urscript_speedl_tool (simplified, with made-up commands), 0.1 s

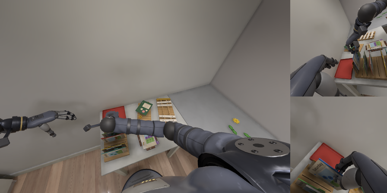R -224 604 315, -6 100 6, -27 -7 96, 1, tips 15 40 124, 23 56 125, 6 55 125, -10 41 57, -22 41 52. L -434 491 235, 23 97 8, -64 21 -74, 96, tips 15 12 123, 21 -106 124, 4 -106 125, -13 -107 122, -28 -104 102. Base. Camera 772, 0 74 68, 100 0 0

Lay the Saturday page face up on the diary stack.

right: speedl(in_tool([-0.099, 0.004, -0.203, 0.00, 0.35, 0.17]), a=5)
right: rq_move(255)
right: set_thumb([0.000, 0.000, 0.000])
right: set_index([0.000, 0.000, 0.000])
right: set_middle([0.000, 0.000, 0.000])
right: set_ring([0.000, 0.000, 0.000])
right: set_little([0.000, 0.000, 0.000])
left: speedl(in_tool([0.000, 0.000, 0.000, 0.00, 0.00, 0.00]), a=5)
left: rq_move(0)
left: set_thumb([0.000, 0.000, 0.000])
left: set_index([0.000, 0.000, 0.000])
left: set_middle([0.000, 0.000, 0.000])
left: set_ring([0.000, 0.000, 0.000])
left: set_little([0.000, 0.000, 0.000])
set_base([0.000, 0.000, 0.00])
